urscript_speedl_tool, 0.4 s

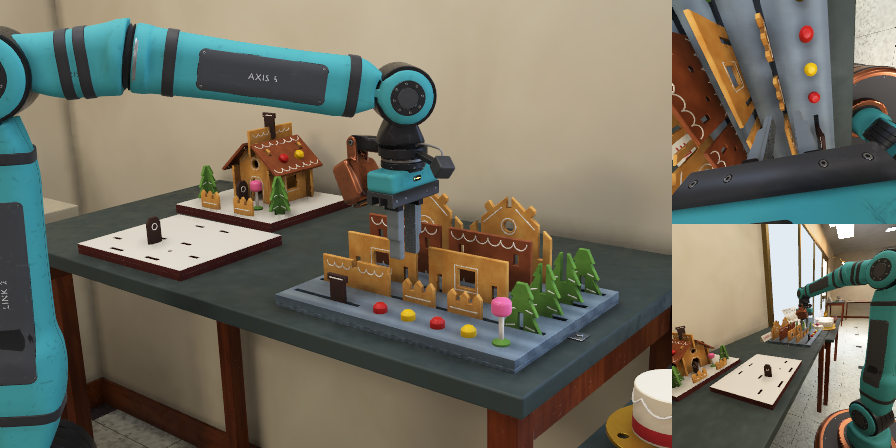R 83 378 1223, -1 100 0, -66 0 -75, 26. Camera 474, -1 27 96, 100 4 0

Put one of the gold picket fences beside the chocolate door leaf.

speedl(in_tool([0.032, -0.002, 0.046, 0.00, 0.00, 0.00]), a=5)
rq_move(196)
